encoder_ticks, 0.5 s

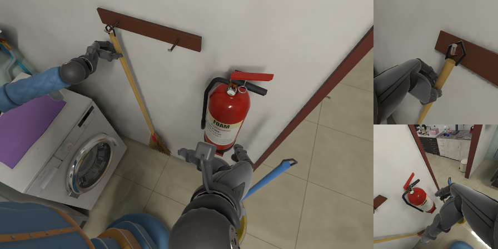R joints 86 38 -56 108 -111 89 -60, 527 -103 1530, 17 74 -65, 77 -51 -38, 96, tips 17 -13 122, 29 106 124, 6 107 125, -18 107 121. L joints 29 55 -29 100 5 -67 133, 606 483 1313, 81 -12 -57, -16 -99 -1, 14, tips 17 -32 122, 25 -63 124, 6 -61 124, -14 -58 121. Torso joints 690. Camera 401 -185 1944, 28 35 -89, 75 -66 -2
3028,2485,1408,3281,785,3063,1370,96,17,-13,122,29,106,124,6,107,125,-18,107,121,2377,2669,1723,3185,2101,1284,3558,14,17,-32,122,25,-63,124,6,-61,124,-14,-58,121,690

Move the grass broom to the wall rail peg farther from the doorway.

3028,2485,1408,3282,786,3063,1371,96,17,-13,122,29,106,124,6,107,125,-18,107,121,2396,2648,1705,3130,2087,1314,3559,0,24,-65,106,23,-41,114,6,-49,119,-14,-58,121,689
